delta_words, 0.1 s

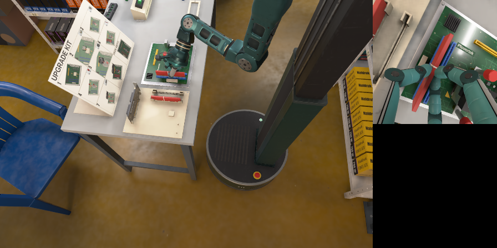R -149 915 678, -41 91 5, 16 2 99, 2, tips 0 -14 151, 6 3 149, -6 3 149. Base. Camera 968, -8 91 41, 100 9 0

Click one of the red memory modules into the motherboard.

R down 3 open 25t500533476i478480479m522479478 B500500500
